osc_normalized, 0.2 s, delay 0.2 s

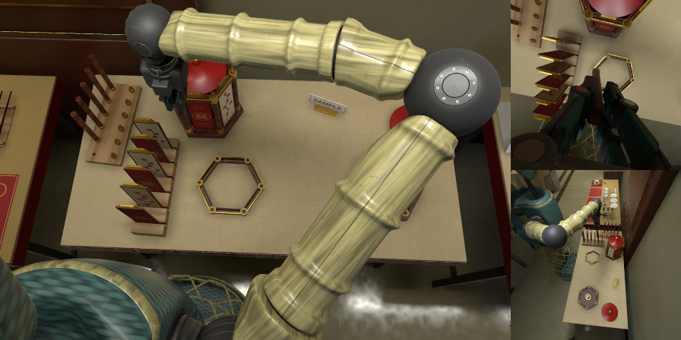R 574 17 457, 1 2 -100, 7 -100 -2, 13. Base. Camera 156 -255 1252, 33 8 -94, 19 -98 -1

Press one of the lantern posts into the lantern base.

[0.026, -0.344, -0.001, 0.000, 0.000, 0.000, 1.00, 0.000, 0.000, 0.000]
